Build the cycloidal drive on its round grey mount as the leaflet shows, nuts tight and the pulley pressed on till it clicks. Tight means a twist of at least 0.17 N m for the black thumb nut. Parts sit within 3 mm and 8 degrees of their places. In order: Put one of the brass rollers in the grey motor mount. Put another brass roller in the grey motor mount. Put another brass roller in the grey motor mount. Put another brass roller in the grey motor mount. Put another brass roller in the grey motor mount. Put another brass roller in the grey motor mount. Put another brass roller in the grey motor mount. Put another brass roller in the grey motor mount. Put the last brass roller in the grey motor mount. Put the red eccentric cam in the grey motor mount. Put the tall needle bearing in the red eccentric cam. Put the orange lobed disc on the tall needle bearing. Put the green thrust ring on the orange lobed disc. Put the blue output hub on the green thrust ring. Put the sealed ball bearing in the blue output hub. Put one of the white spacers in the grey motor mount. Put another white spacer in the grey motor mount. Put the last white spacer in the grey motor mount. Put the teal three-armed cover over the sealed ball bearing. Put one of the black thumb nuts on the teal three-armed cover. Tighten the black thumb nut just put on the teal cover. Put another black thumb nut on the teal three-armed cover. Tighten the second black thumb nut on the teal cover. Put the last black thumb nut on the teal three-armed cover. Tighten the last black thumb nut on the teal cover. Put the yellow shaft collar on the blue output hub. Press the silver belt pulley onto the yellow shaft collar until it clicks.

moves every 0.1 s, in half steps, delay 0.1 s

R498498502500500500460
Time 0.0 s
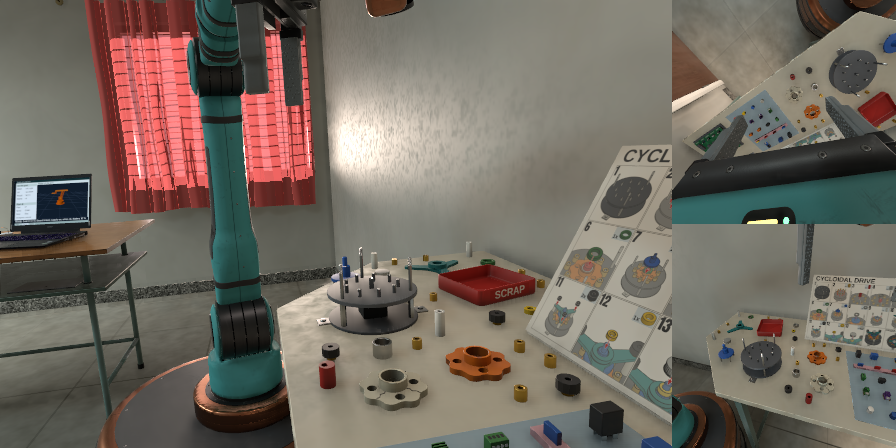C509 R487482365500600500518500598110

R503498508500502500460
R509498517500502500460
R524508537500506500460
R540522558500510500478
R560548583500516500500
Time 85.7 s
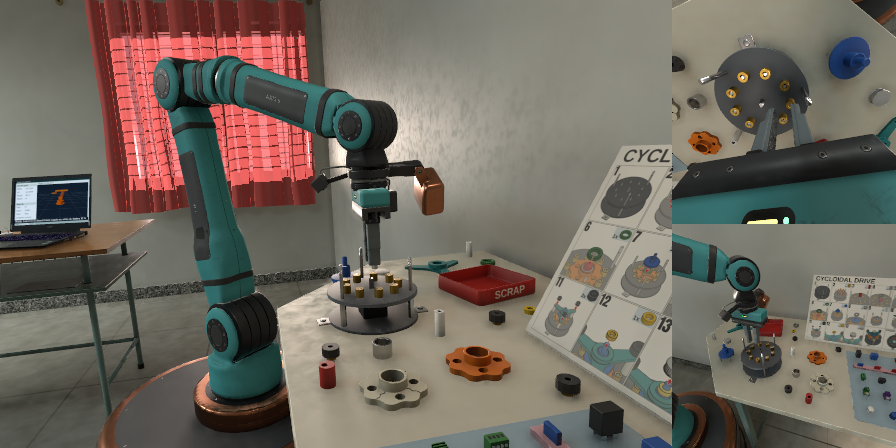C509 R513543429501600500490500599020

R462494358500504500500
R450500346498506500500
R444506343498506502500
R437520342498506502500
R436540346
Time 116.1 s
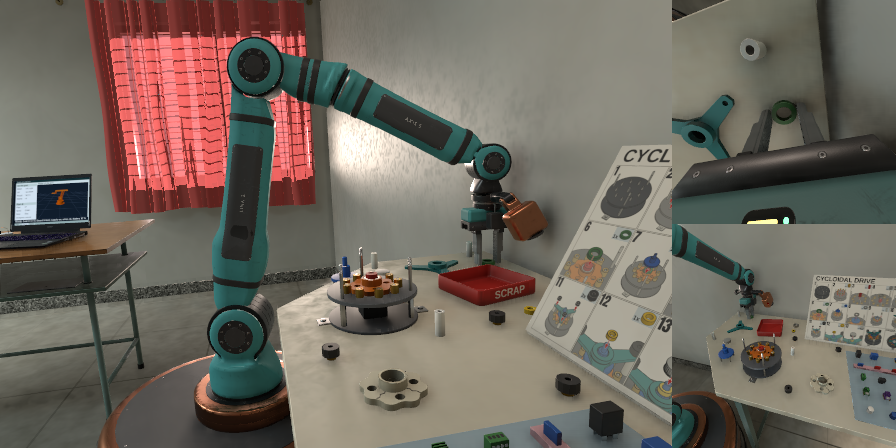C509 R585566494500600500599500515033

R500498500500500500490
R500498500500500500490
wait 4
R498492500
R496484499
R488470490
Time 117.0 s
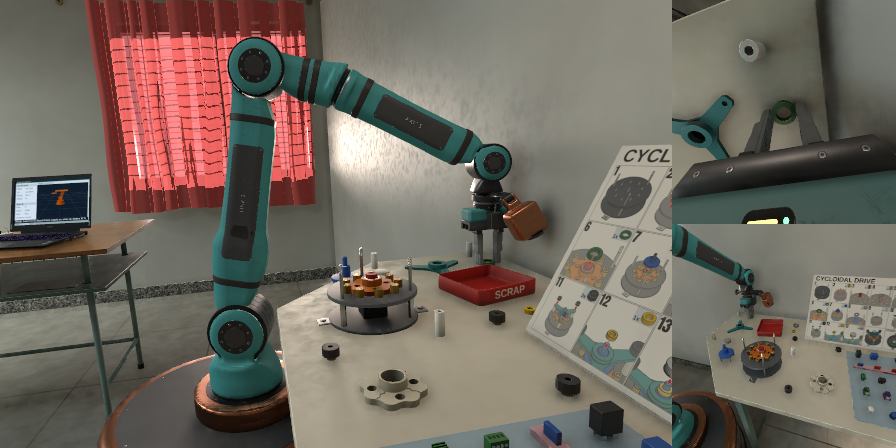C509 R586566494500600500599500515032

R476456478500496500500
R454438457500492500500
R433424436500490500500
R409420414500486500500
R392424396500482500500
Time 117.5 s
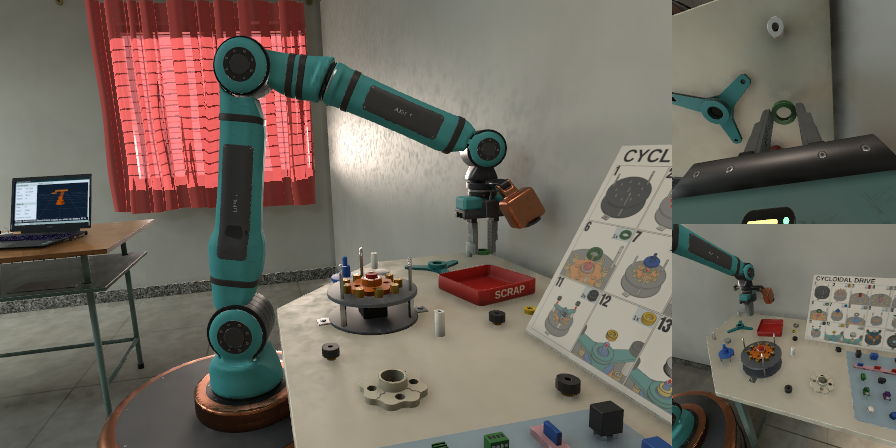C509 R578555486500600500598500519032

R382436388498476500500
R378452384498472500500
R378468384498468500500
R375484383498466502500
R377492382498464502500
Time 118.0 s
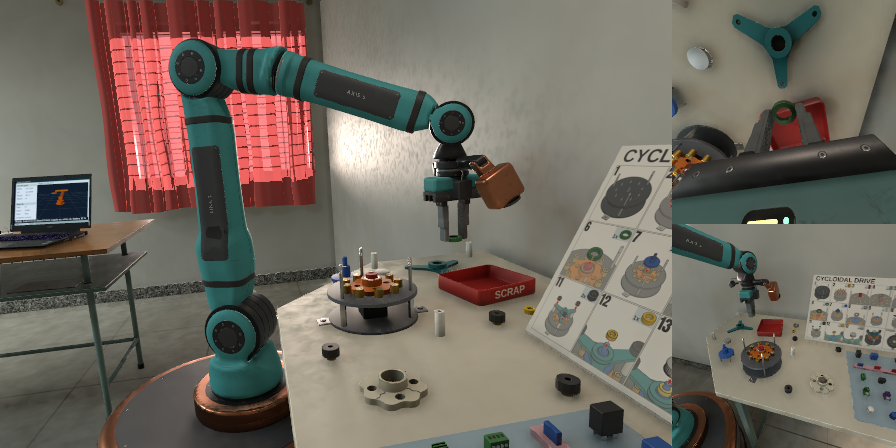C509 R554544463501600500593499537032

R377496382498466500500
R377498382498468500500
R376498385498472500500
R380500388498476502500
R390500397498480502500
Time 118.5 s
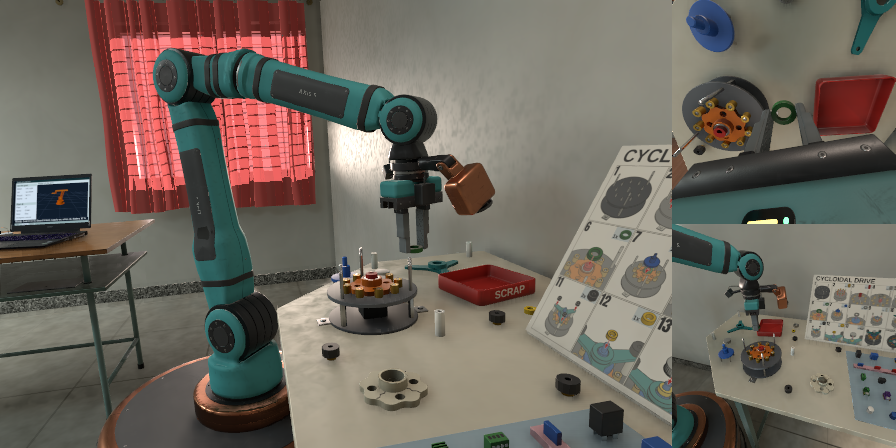C509 R529543438501600501582499557032

R409500414498486502500
R430500434498490502500
R455506459
R476510478498496500500
R490510491498498500500
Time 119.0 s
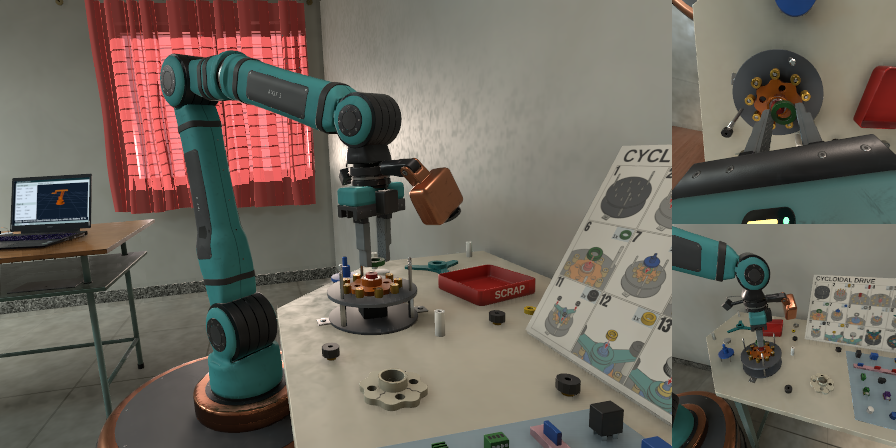C509 R513544423500600501577499564032

R496506499
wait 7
R498498502
hold
hold
R500500500502500500500
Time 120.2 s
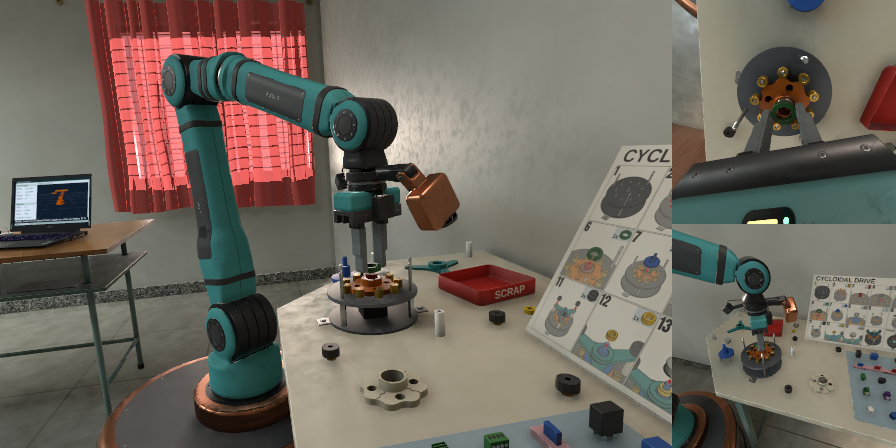C509 R512545423500600500576500565032

R500502498508500501500
R499506496512500502500
R499508496512500502500
R500508498
R498504502
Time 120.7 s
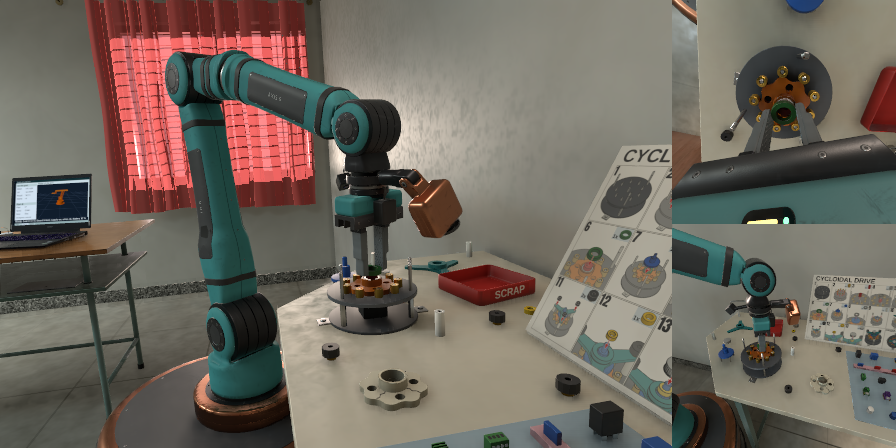C509 R513547422499600507576496565032

R497502507
R496502511
R496502511
R498502511496500501500
R499500506489500498500
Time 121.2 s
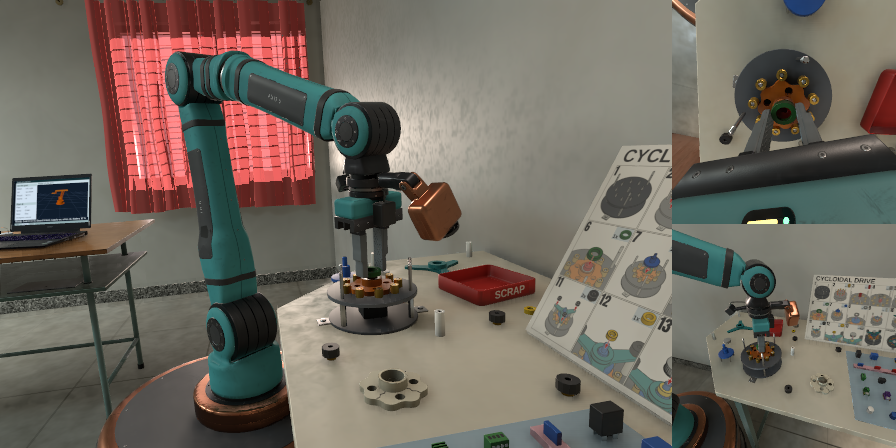C509 R513547423499600506576497565032

R498502502488500498500
R498506500
R500506498
hold
hold
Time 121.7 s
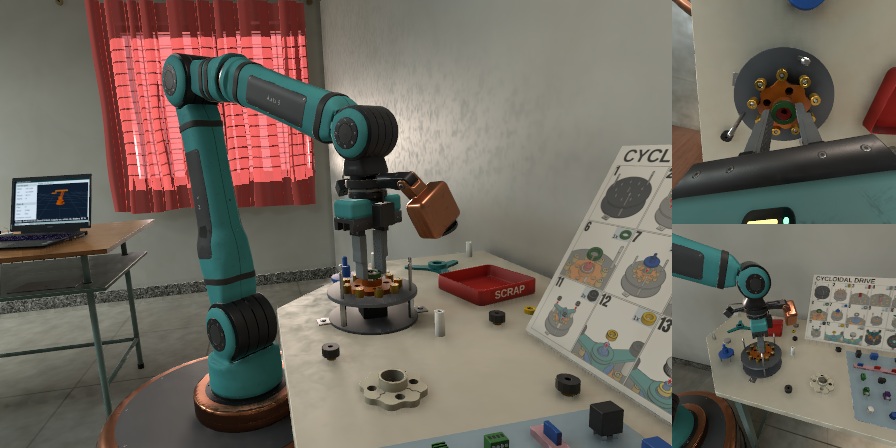C509 R513549423500600501576499565032

R498498500
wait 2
R498498502498500500510
R498498502498500500507
hold
R498498500
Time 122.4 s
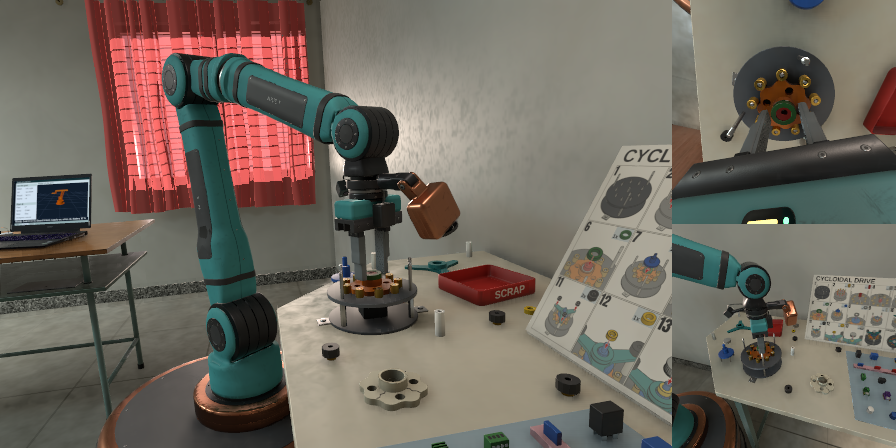C509 R513549423500600500576500565039

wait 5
R498486502
R497470505500498500500
R492446513500494500500
R486432525500488500500
R473436547500480500500
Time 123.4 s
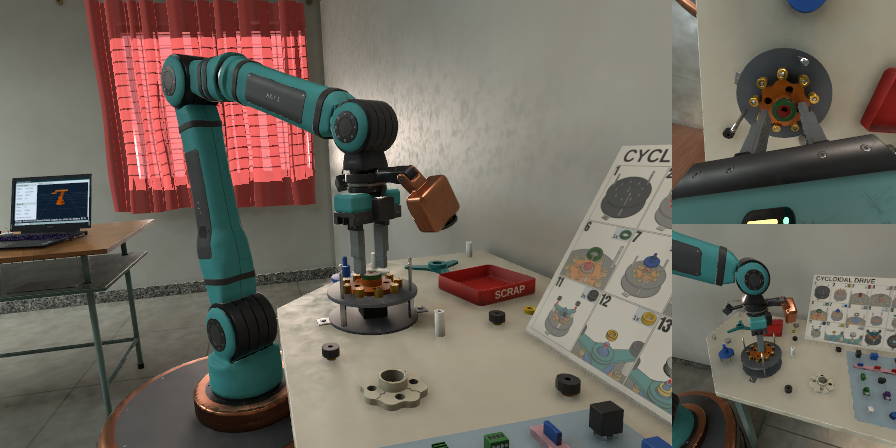C509 R512543424500600500575500566039

R460454567500470500500
R446478592500458500500
R439498609500448500500
R432522619502444500500
R432546619502444500500
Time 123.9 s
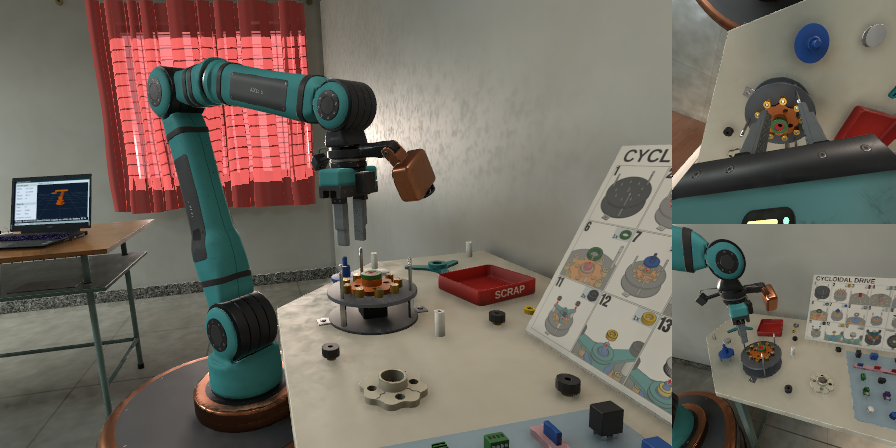C509 R503537440500600499555501584039

R440566605502452500500
R450576587502460500500
R464568563502472500500
R476550540502482500500
R487528522502490500500
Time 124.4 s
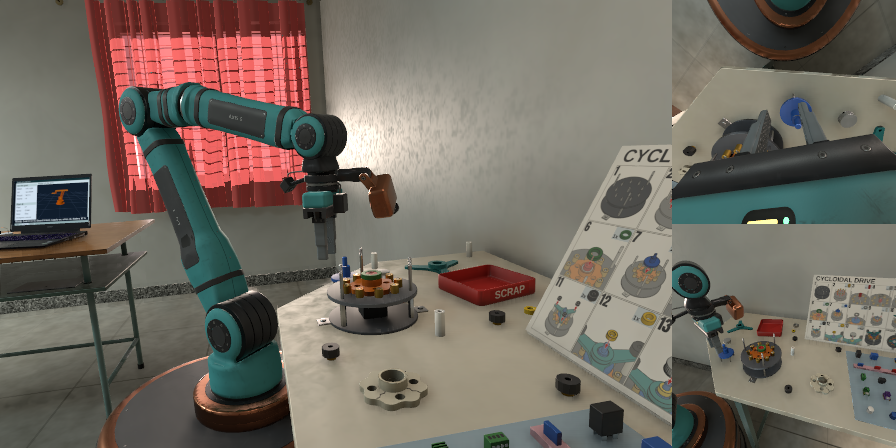C509 R492550459500600500527500596039

hold
hold
R500498500500500500500
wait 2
R506502499
R514504498
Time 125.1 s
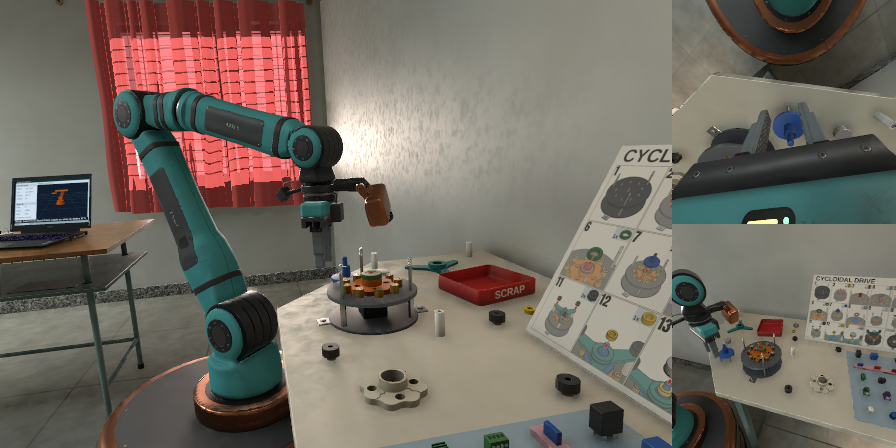C509 R491552461500600500524500597039

R531510493
R545516489
R552520485
R550522486
R535516490
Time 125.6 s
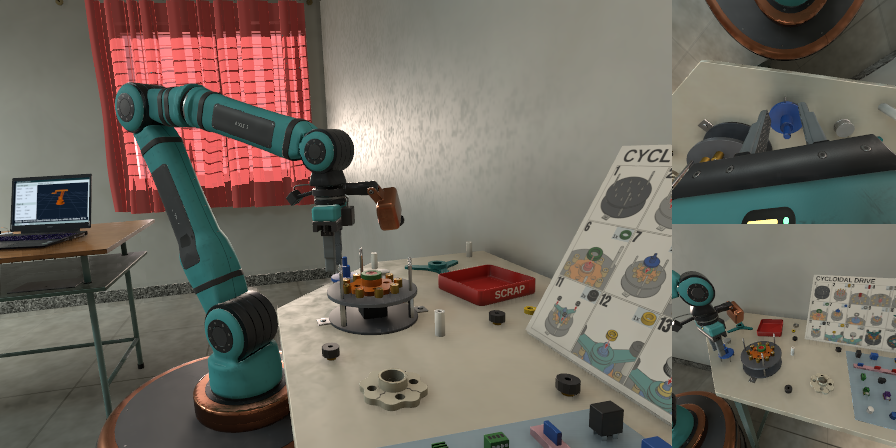C509 R498555460500600500524500597039

R517510495
R504504499
hold
hold
R498498500500500498460
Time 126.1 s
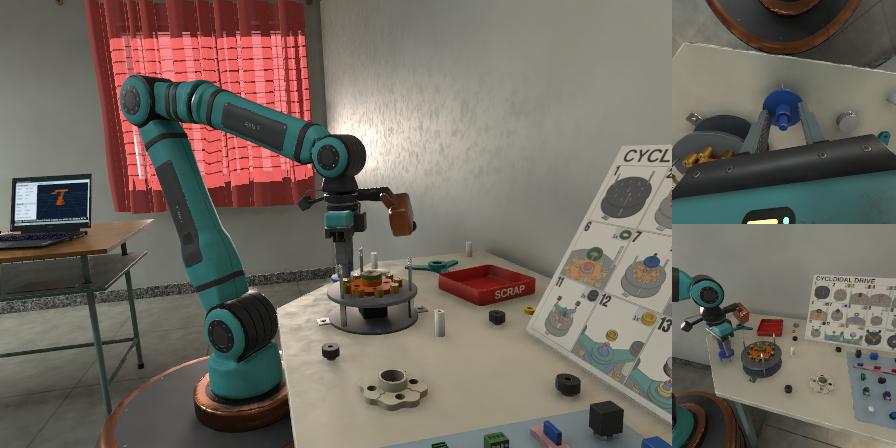C509 R502557459500600500524500597039

hold
hold
hold
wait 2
R498486500
R500468500
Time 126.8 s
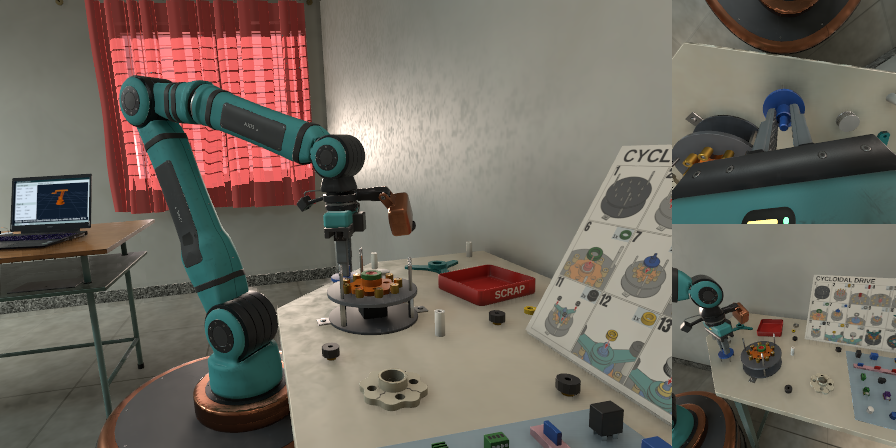C509 R502557459500600500524500597018

R501438496500498500500
R504410487500494500500
R507388470500486500500
R514378449500478500500
R522386423500466500500
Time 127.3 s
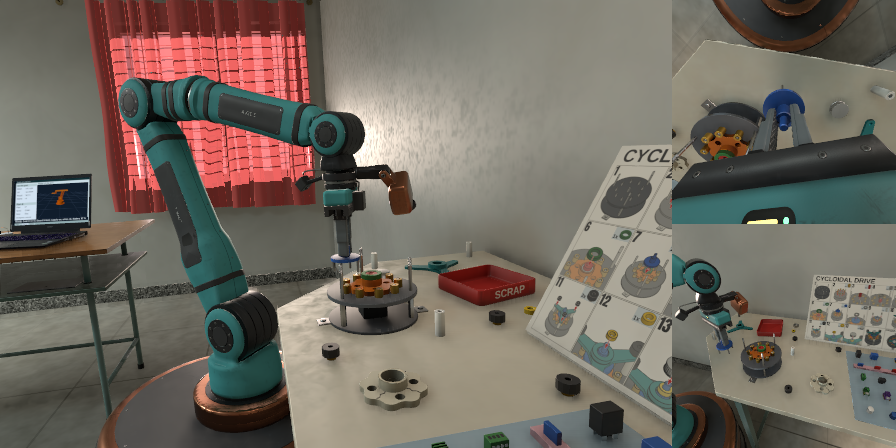C509 R503542456501600500519500598018

R528404402500456502500
R532436387500450502500
R533466383498448502500
R529502392498452502500
R525528409498460500500
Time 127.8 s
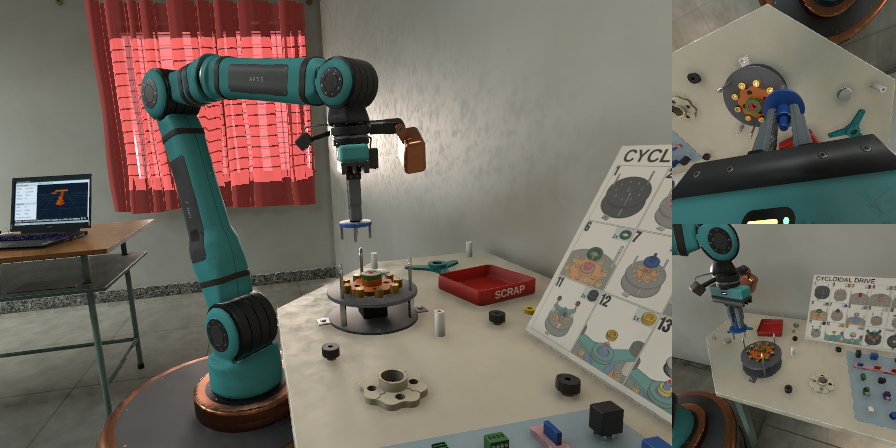C509 R509526435500600501487499599018

R518554434498470500500
R511568456498480500500
R504562477
R500546490
R500524498
